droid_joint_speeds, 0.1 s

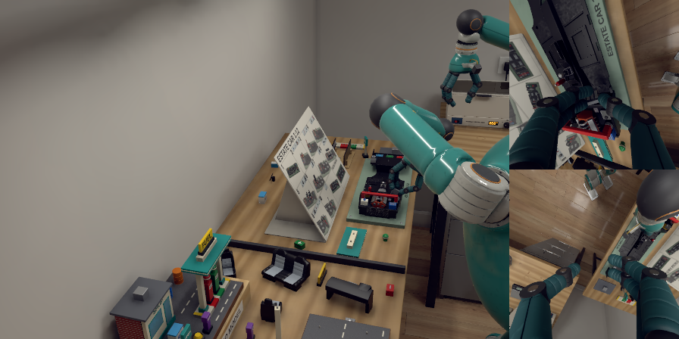R joints 110 89 -51 113 118 -113 -2, 386 -292 1130, 0 -1 -100, 51 86 -1, 40, tips 0 -29 145, 12 28 147, -12 28 147. L joints 129 12 -102 89 -94 79 -69, 451 -99 871, 39 22 -89, -91 -7 -42, 10, tips 0 14 145, 12 -10 145, -12 -16 146. Torso joints 428. Base. Camera -343 1147 1688, 69 -57 -46, -66 -75 -6

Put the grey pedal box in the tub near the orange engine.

[0.00, 0.01, 0.00, 0.00, 0.00, 0.00, -0.01, 0.69, 0.000, 0.000, 0.000, 0.000, 0.000, 0.000, 0.000, 0.000, 0.000, -0.10, -0.05, -0.08, -0.05, -0.09, -0.07, 0.02, 1.00, 0.000, 0.000, 0.000, 0.000, 0.000, 0.000, 0.000, 0.000, 0.000, 0.000, 0.000, 0.000, 0.00]
